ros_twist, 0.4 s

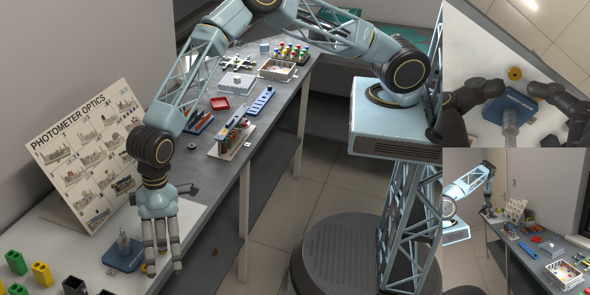R 613 575 51, -2 6 -100, -41 91 6, 28, tips 0 -27 158, 30 124 157, 0 24 160, -30 125 157. Base. Camera 255 1297 888, 22 -79 -58, -97 -25 -1

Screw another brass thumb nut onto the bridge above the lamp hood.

twist: {linear: {x: 0.001, y: 0.000, z: -0.011}, angular: {x: 0.00, y: 0.00, z: 0.00}}
gripper: {position: 0.028}
thumb: {thumb_x: 0.000, thumb_y: 0.000, thumb_z: 0.000}
index: {index_x: 0.000, index_y: 0.000, index_z: 0.000}
middle: {middle_x: 0.000, middle_y: 0.000, middle_z: 0.000}
ring: {ring_x: 0.000, ring_y: 0.000, ring_z: 0.000}
cmd_vel: {linear: {x: 0.000, y: 0.000}, angular: {z: 0.000}}
